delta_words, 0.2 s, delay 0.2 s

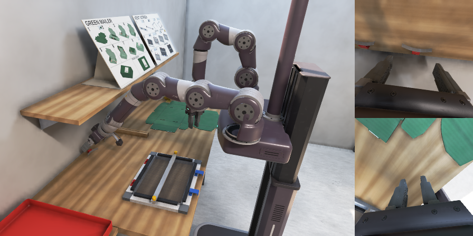R 114 602 1153, -1 100 0, 82 1 58, 32. L -385 627 971, -61 74 27, -40 0 -92, 93. Base. Camera 681, 2 44 90, 100 -4 0

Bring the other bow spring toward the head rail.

R right 0 tipaway 0 L down 28 near 2 tipleft 1 B500500500
